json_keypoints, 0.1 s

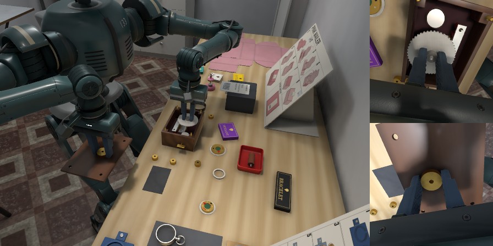R 319 -215 133, 0 -1 -100, -92 -40 0, 29. L 361 95 85, 0 0 -100, -92 -39 0, 15. Base. Camera 804 -471 646, -48 60 -63, 77 64 2
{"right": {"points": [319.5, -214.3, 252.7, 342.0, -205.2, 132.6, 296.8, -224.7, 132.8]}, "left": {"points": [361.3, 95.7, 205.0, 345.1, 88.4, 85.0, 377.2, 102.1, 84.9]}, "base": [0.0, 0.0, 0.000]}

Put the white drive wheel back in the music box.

{"right": {"points": [319.5, -214.1, 253.1, 328.6, -210.8, 133.0, 310.1, -218.8, 133.1]}, "left": {"points": [361.4, 95.4, 200.0, 352.0, 91.3, 80.0, 370.3, 99.1, 79.9]}, "base": [-0.1, 0.1, 0.000]}
